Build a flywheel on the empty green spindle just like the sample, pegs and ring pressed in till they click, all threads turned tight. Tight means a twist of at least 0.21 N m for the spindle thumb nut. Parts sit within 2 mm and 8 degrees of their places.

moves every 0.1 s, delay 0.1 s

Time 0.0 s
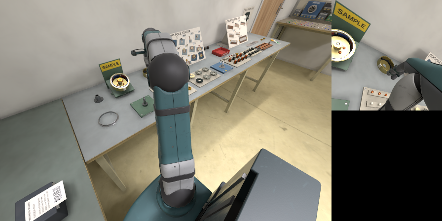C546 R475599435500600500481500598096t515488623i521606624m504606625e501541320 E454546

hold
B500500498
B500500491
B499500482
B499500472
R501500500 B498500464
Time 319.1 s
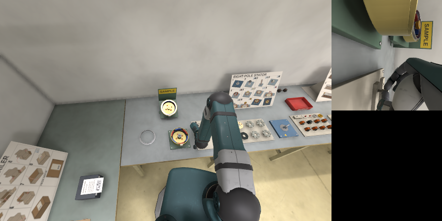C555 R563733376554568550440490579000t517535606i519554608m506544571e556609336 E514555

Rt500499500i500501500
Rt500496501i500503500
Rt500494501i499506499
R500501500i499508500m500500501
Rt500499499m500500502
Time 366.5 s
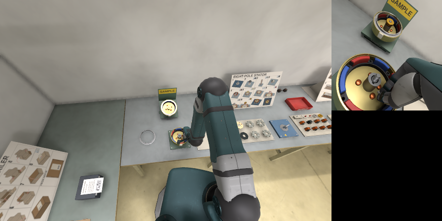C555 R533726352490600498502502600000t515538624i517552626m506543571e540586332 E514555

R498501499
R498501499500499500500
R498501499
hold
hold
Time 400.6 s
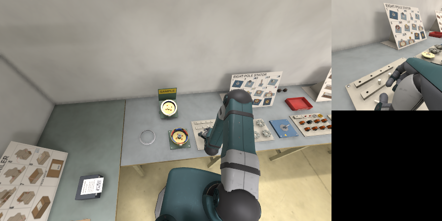C555 R568726362464577553581498558008t518530606i518563608m506543574e570602333 E514555

R500501501
R499502501
R499502501501500501500i500499500
R499502501
R499502500m500500501
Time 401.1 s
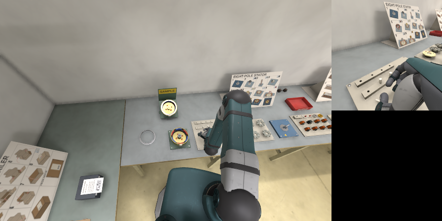C555 R568727363463576554581499558007t517531606i518563608m506543574e570604334 E514555

R500502500
R500502500
R499502501
R499502501500500501500
R499502501
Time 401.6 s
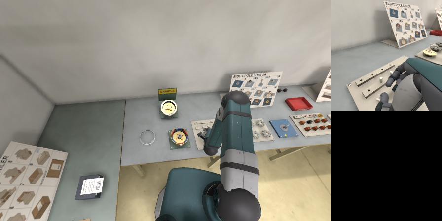C555 R567728363463576554581499558007t517531606i518563608m506543574e569605334 E514555

R500502501
R500503501
R500505500
R500507500500501501500
R500508500
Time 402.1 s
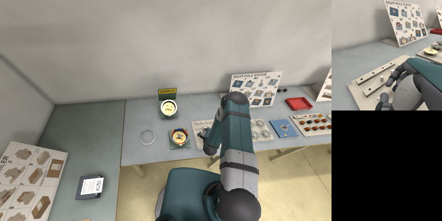C555 R567730363462575554582500558007t517531606i518563608m506543574e569607334 E514555

R500509499
R500509500501500500500
R500509500
R500507500
R501504500
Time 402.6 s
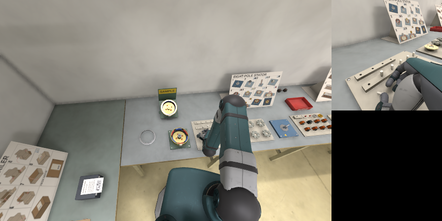C555 R567735363462575555582500557007t517531606i518563608m506543574e569612334 E514555

R501503499
hold
R500500500
hold
hold
R500502500501501501500
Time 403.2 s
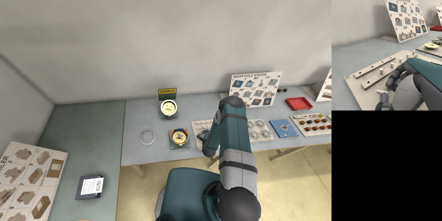C555 R567736363462575555582500557007t517531606i518563608m506543574e569613334 E514555

R500504501501502502500
R499504501501502503500
R499503501501502502500
R500503500501501501500
hold
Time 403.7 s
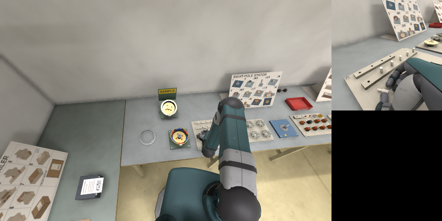C555 R567738364461572557583502555007t517531606i518563608m506543574e569615335 E514555

hold
hold
Rt500505500i500495500
hold
Ri500495500
Ri501495500
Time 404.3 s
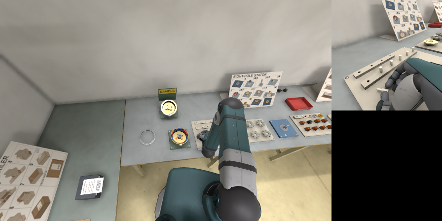C555 R567738364461572557583502555001t517535606i518559608m506543574e569615335 E514555

Ri501495500
Rt501496500i501494500
Rt500498500i500499499
Ri500500499m500501499
Rt500502500i500500499m500501498
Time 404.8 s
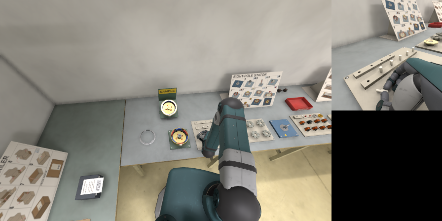C555 R567738364461572557583502555000t518534606i519554608m506543574e569615335 E514555

hold
Rt500505500i500496500m500500501
R500501500t500501500i499500500
Rt500501499i500500499m500499500
Rm500500498
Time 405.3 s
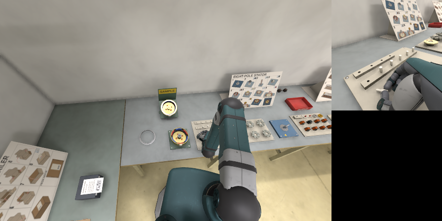C555 R567738364461572557583502555000t518535607i519554608m506543574e569616335 E514555

R500499500i500499499
R500497500i500499500
R500495500
R500495500
R500496500m500500499
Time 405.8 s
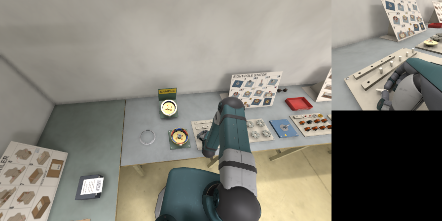C555 R567736364461572557583502555000t518535606i519554608m506544572e569614335 E514555

hold
hold
hold
R499490501500499499500
R499482501500497497500
R499483502499494492500
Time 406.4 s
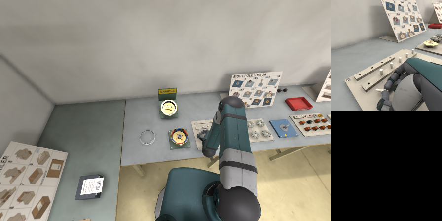C555 R566733364461572557583501556000t518535606i519554608m506544571e569610334 E514555

R499488504498491488500
R498492505498489485500
R498494505498488485500
R498496505498488485500
R497496505498488485500
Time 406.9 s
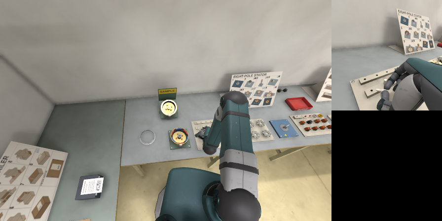C555 R566728366470582548570485570000t518535606i519554608m506544571e568604334 E514555

R497497504498488485500
R497498504498488485500
R498498505498488485500
R498498505498488485500
R498498504499488485500
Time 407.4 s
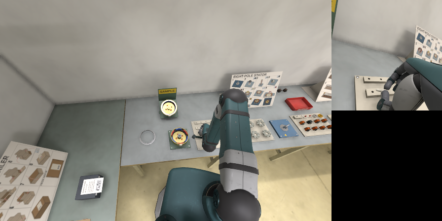C555 R566727368485591540547471583000t518535606i519554608m506544571e565601334 E514555

R497498504499488485500
R497498504499488485500
R497499504498489485500
R497499504498489485500
R497499504499489484500
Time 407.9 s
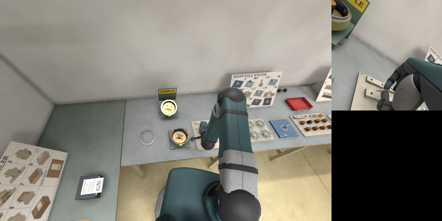C555 R565727370504593536519464591000t518535606i519554608m506544571e563600334 E514555

R498499503499489484500
R498499503499489484500
R497498504499489484500
R497499504499489485500
R497499504499489485500
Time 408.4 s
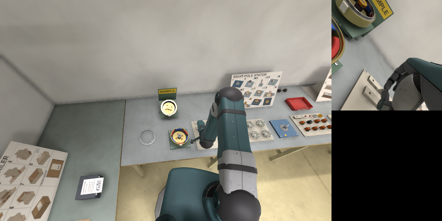C555 R565726372523590537489465593000t518535606i519554608m506544571e560600335 E514555

R497499503499489484500
R498499503500489484500
R498500503500489484500
R497500503500489484500
R498501503499490484500
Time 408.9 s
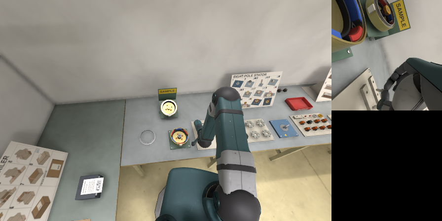C555 R564725374541581543461473588000t518535606i519554608m506544571e558601335 E514555

R498501502499490484500
R498502502500490484500
R498504503500490485500
R498506503500492487500
R499509501500495492500
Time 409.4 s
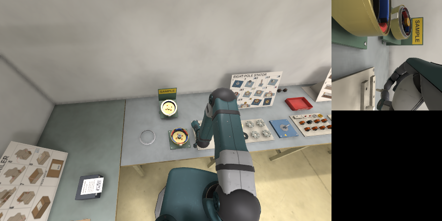C555 R564726375554567551440488579000t518535606i519554608m506544571e556604336 E514555

R500512500500498497500
R500509500
R500504500500500500500
hold
hold
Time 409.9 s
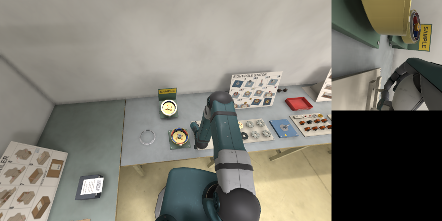C555 R564730376555565553437491577000t518535606i519554608m506544571e555607336 E514555

R500502500
R500504500
R500505499
R500504499
hold
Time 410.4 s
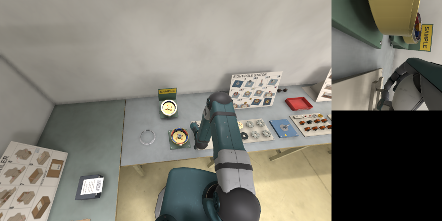C555 R564732376555565552437491577000t518535606i519554608m506544571e555609336 E514555

R500501500
hold
hold
R500502500
R500503500
R500503500
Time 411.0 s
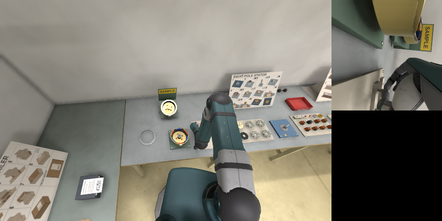C555 R564733376555565552437491577000t518535606i519554608m506544571e555610337 E514555

R501501499t500499500i500501500
Rt500496501i500504500
Rt500494501i499506500
Ri499508500m500500501
Rt500499500m500500502
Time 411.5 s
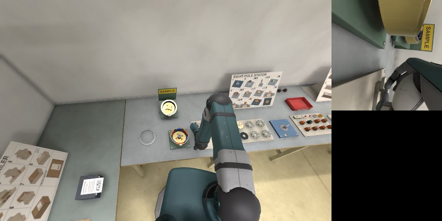C555 R564733375556565552437491577005t518531607i518559608m506544571e556611337 E514555

hold
Rm500500502
hold
hold
R500493500499501502500i500499500
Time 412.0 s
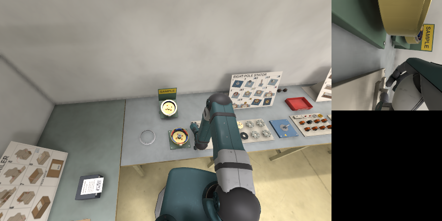C555 R564733375556565552437491577007t518531607i518563608m506543574e556611337 E514555

R501486500498503505500
R502486500495508513500
R502491500492514521500
R503495501490518525500
R503496501489520526500
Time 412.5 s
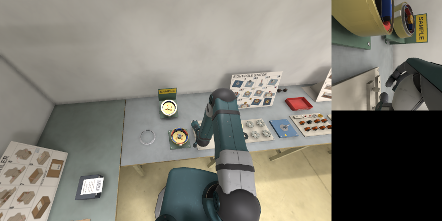C555 R564729375546580539452486587007t518531607i518563608m506543574e557599335 E514555

R503496500489522526500
R503497500489523525500
R503498500489524524500
R503499500490524522500
R503501500492519516500
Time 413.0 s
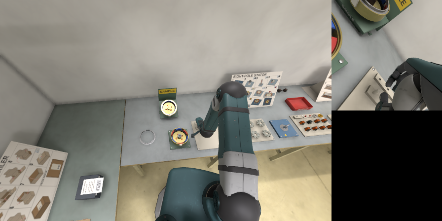C555 R564728374513599508498492600007t518531607i518563608m506543574e561590332 E514555

R503503500495513511500
R502502500497507506500
R501501500499503502500
hold
R500500500500500500500
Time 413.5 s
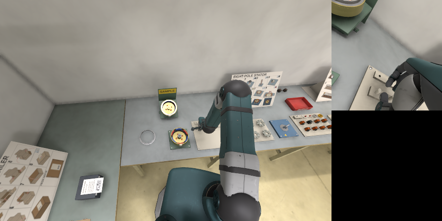C555 R565729373500600500516500599007t518531607i518563608m506543574e562589332 E514555

hold
hold
R498503500504499499500
R496506500508499499500
R497508500508499499500
R498508500505500499500
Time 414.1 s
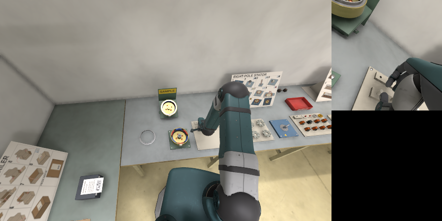C555 R564731374501600508515492599007t518531607i518563608m506543574e561593333 E514555

R499506500
R500503500501500500500
hold
R500500500
Rt500505500i500495500
hold
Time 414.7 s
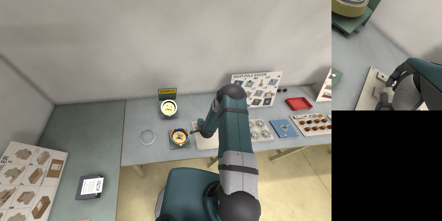C555 R563733374501599510515490598007t518531607i518563608m506543574e561595334 E514555

Ri501495500
Ri501495500
Rt500501500i501495500
Rt500501500i500495500
Rt500498499i500499499
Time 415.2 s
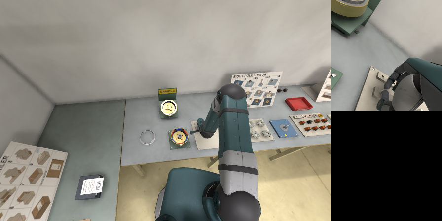C555 R563733374501599510515490598000t518536607i519555608m506543574e561595334 E514555

hold
Ri500501499m500500499
Rt500501500i500499500
hold
Rt500505500i500496500m500500501
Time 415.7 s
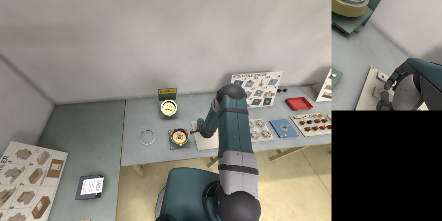C555 R563733374501599510515490598000t518535606i519554608m506543573e561595334 E514555

Rt500505500i500500501
Rt500501500i500500499
R500497501i500499499m500500499
R500491502t500499499
R500481501
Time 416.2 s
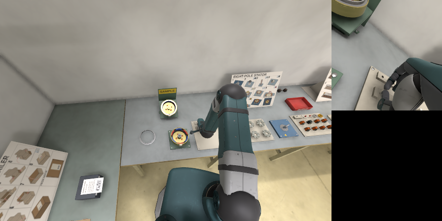C555 R563732374501599510515490598000t517536607i519554608m506543573e561593333 E514555

R497474497500499500500
R486472488498497500500t500501500
R475474479496495500500
R467478473495493500500
R464483469495492500500
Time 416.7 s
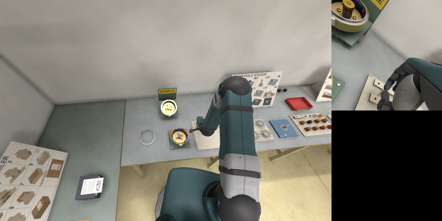C555 R556719368501600507509493599000t517535607i519554608m506543573e555579329 E514555

R462488468495491500500
R463493471495491500500
R473504480496493500500
R485512489
R494511496499499501500
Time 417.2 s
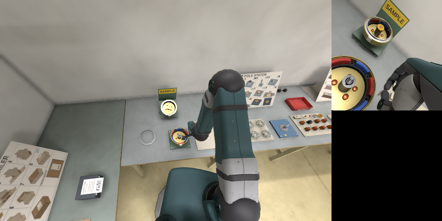C555 R541716354501600500495500600000t517535607i519554608m506543573e546576328 E514555

R498505499
R499501500
hold
hold
R500500500
R500501500
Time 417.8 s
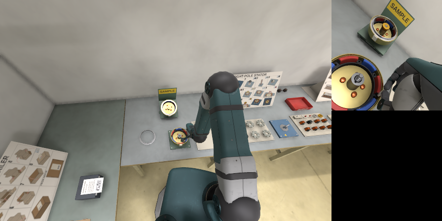C555 R539718354500600499495501600000t517535607i519554608m506543573e545577328 E514555

R500504499500502502500
R501506499501504503500
R501507500501504503500t501501499
R501507500
R500505500
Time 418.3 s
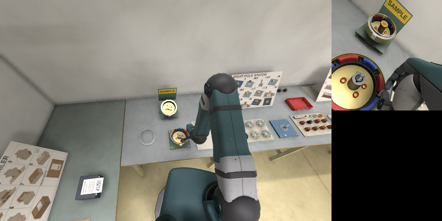C555 R539721353497600500499500600000t518536606i519554608m506543573e545580330 E514555

hold
hold
R501500500
hold
hold
R500500499503499500500
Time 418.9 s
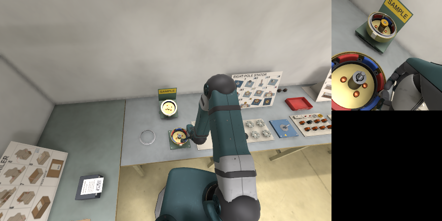C555 R540722353497600500499500600000t518535606i519554608m506543573e545581330 E514555

R500501499506499499500
R500502499505499500500
R500502500
hold
hold
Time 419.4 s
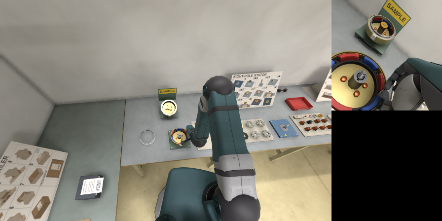C555 R540722353497600506498494600000t518535606i519554608m506543573e545584331 E514555

hold
R501500500501501501500
R501499499503502501500
hold
hold
hold
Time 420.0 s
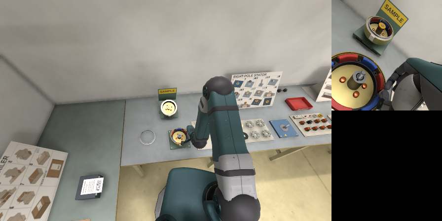C555 R540722353496600509500491600000t518535606i519554608m506543573e545585331 E514555

R500501500500500500500
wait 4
Rt500501500
Rt500498500i500502500
Rt500495500i499505500
Rt500495501i499507500
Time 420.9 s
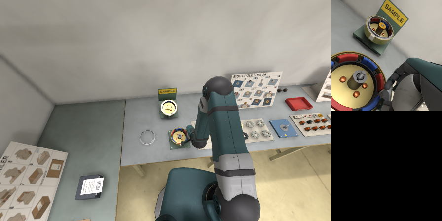C555 R540722353496600509500491600000t518535606i519555608m506543573e545585332 E514555

Rt500498500i499506500m500500501
hold
hold
Rm500500501
hold
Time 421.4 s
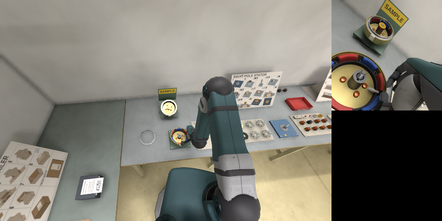C555 R540722353496600509500491600005t518532606i518562608m506543574e545585332 E514555

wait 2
R498489500t500501500i500499500
R496478500500499500500m500500499
R494473499500498500500m500501500
R492476499500498500500m500500499
R494485500
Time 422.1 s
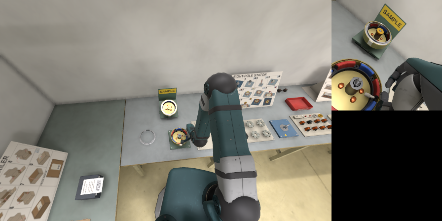C555 R538714353496600509498491600005t518533606i518561608m506544574e544575327 E514555

R497494500
Ri500499500m500500501
Rm500501500
hold
Rm500500499
Ri500499500m500500501
hold
Rt500497504i499503504
Rt500485514i497518515
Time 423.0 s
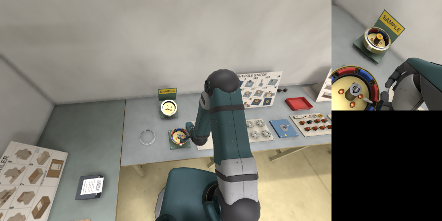C555 R537711353495600509497491600004t518533606i518560608m507544574e543573326 E514555

Rt501469518i495535517
Rt499465513i497537510
Rt498472504i501527500
Rt497483499
hold
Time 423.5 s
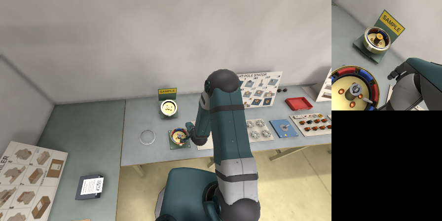C555 R537711353495600509497491600064t517494624i514602624m507544574e543573326 E514555

Rt499495499
Ri500501500
hold
hold
R500501500499499500500t500505501i500490502
R499502500499499499500t500512502i500488502
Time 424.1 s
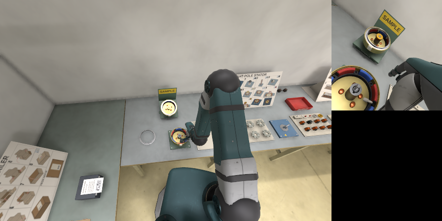C555 R537711353495600509497491600072t515488623i515606624m507544574e543573326 E514555

R498502501499499499500t500516501i500487501
R498502501498499500500t500513500i500488500
Rt500510500i500489500
R499501500498499500500t500513500i500489500
R499502500498499499500t500514500i500489500
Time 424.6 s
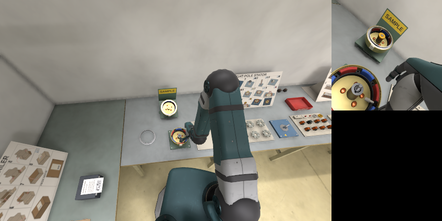C555 R536712353496600506496494600043t516506624i515585626m507544574e543573326 E514555

R498502501498499499500i500488500
R498502501t500509500i500488500
R498502501498499500500t500509500i500487500
R498502501t500509500i500488500
R499501501499499500500t500510500i500494500
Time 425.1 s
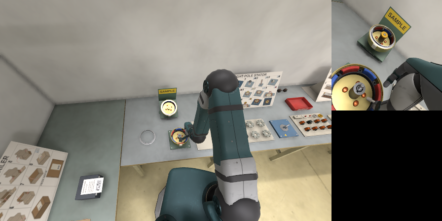C555 R535713354497600502494497600017t515523625i515567626m507544574e542573326 E514555

R499502500498499499500t500501499i500497499
R499502500t500501499i500497499m500500499
R498502501498499500500t500500499i500498500m499500500
R498502501t500502500i500499500m500500499
R499504501499499500500
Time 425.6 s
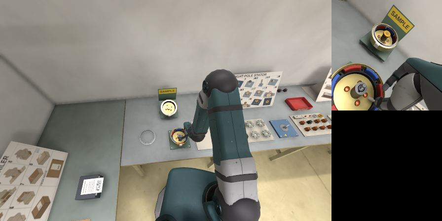C555 R534714354498600499492501600009t515528624i516560625m506544574e541573326 E514555

R499506500499499500500
R499510500
R500513500m500500499
R501514500500500500500
R501513500
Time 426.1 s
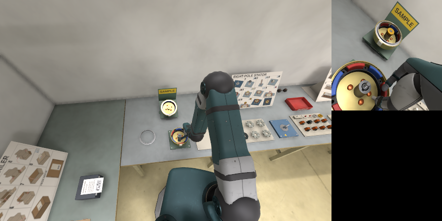C555 R534719354498600498492502600007t516530624i516560625m507544573e541579329 E514555

R500513500
R500511500
R500507500
R500503500
R500501500
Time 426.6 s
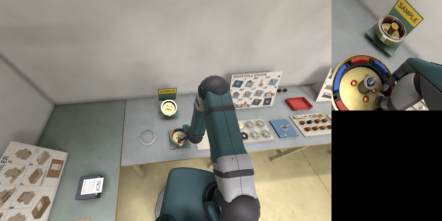C555 R534724354498600498492502600007t516530624i516560625m507544572e541583330 E514555

hold
hold
R500502500
R500504500
R500505500
R501504500
